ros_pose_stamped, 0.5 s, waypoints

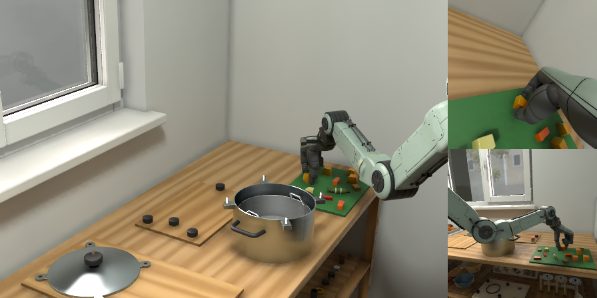R 735 -305 810, 0 0 -100, 88 -48 0, 14, tips 20 34 149, 20 81 150, 8 53 90, -13 48 79. Base. Camera -448 1210 1662, 67 -64 -37, -68 -73 2
pose: {position: {x: 0.7355, y: -0.3053, z: 0.8096}, orientation: {x: 0.859, y: 0.512, z: 0.000, w: 0.001}}
gripper: {position: 0.0136}
thumb: {thumb_x: 0.0196, thumb_y: 0.0339, thumb_z: 0.1490}
index: {index_x: 0.0203, index_y: 0.0806, index_z: 0.1498}
middle: {middle_x: 0.0079, middle_y: 0.0525, middle_z: 0.0895}
ring: {ring_x: -0.0132, ring_y: 0.0482, ring_z: 0.0795}
base: {forward: 0.0000, left: 0.0000, turn_left: 0.000}

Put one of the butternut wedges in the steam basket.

pose: {position: {x: 0.7281, y: -0.2884, z: 0.8397}, orientation: {x: 0.856, y: 0.517, z: 0.001, w: 0.001}}
gripper: {position: 0.0000}
thumb: {thumb_x: 0.0204, thumb_y: 0.0446, thumb_z: 0.1465}
index: {index_x: 0.0212, index_y: 0.0707, index_z: 0.1480}
middle: {middle_x: 0.0080, middle_y: 0.0523, middle_z: 0.0816}
ring: {ring_x: -0.0132, ring_y: 0.0485, ring_z: 0.0725}
base: {forward: 0.0001, left: 0.0000, turn_left: 0.000}
